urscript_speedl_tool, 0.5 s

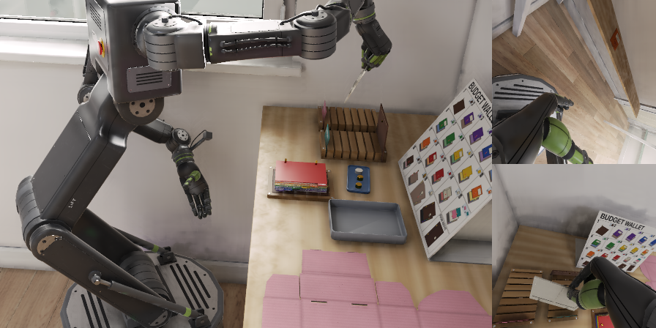R 349 590 1542, -18 94 28, 83 30 -46, 0, tips 14 42 124, 16 53 125, 7 46 63, -10 42 56, -22 42 51. L -112 1008 1491, 2 8 -100, -54 -84 -7, 96, tips 15 12 123, 21 -106 124, 4 -106 125, -13 -107 122, -28 -104 102. Base. Camera 1616, 2 51 86, 100 -3 0

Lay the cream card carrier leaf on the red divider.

speedl(in_tool([-0.180, -0.001, -0.016, 0.39, 0.18, 0.58]), a=5) # right
rq_move(255) # right
set_thumb([0.000, 0.000, 0.000]) # right
set_index([0.000, 0.000, 0.000]) # right
set_middle([0.000, 0.000, 0.000]) # right
set_ring([0.000, 0.000, 0.000]) # right
set_little([0.000, 0.000, 0.000]) # right
speedl(in_tool([0.000, 0.000, 0.001, 0.00, 0.00, 0.00]), a=5) # left
rq_move(0) # left
set_thumb([0.000, 0.000, 0.000]) # left
set_index([0.000, 0.000, 0.000]) # left
set_middle([0.000, 0.000, 0.000]) # left
set_ring([0.000, 0.000, 0.000]) # left
set_little([0.000, 0.000, 0.000]) # left
set_base([0.000, 0.000, 0.000])
